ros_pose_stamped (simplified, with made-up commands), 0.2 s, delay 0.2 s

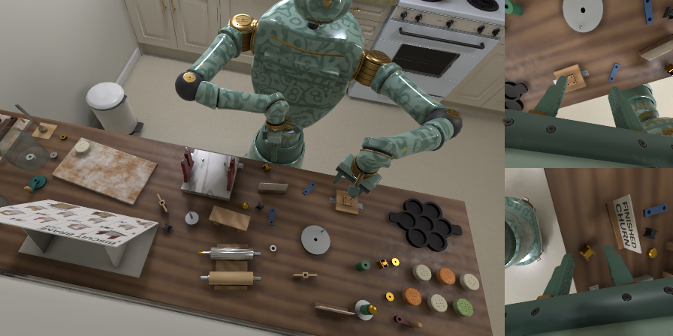R 364 3 109, 28 20 -94, 94 16 31, 44. L 494 252 246, -1 0 -100, -42 -91 0, 60. Base. Camera 953 28 1014, -48 -8 -87, -30 95 8
right_pose: {position: {x: 0.3642, y: 0.0027, z: 0.1087}, orientation: {x: 0.627, y: 0.759, z: 0.169, w: 0.046}}
right_gripper: {position: 0.0443}
left_pose: {position: {x: 0.4936, y: 0.2523, z: 0.2463}, orientation: {x: 0.976, y: -0.218, z: -0.002, w: 0.002}}
left_gripper: {position: 0.0601}
base: {forward: 0.0000, left: 0.0000, turn_left: 0.000}

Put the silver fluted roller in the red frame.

right_pose: {position: {x: 0.3852, y: -0.0091, z: 0.0931}, orientation: {x: 0.468, y: 0.884, z: 0.017, w: 0.012}}
left_pose: {position: {x: 0.4938, y: 0.2523, z: 0.2462}, orientation: {x: 0.976, y: -0.218, z: -0.002, w: 0.002}}
